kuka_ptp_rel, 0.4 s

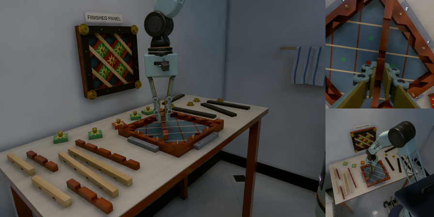R joints -21 34 116 0 31 66, 659 241 67, -1 0 -100, 71 71 -1, 15. Torso joints 23. Base. Camera 92 876 359, 64 -71 -29, -75 -66 -3

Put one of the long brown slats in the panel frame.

PTP_REL {A1 -0.06, A2 0.56, A3 0.09, A4 -0.01, A5 -0.65, A6 0.06}
GRIP(0.1)
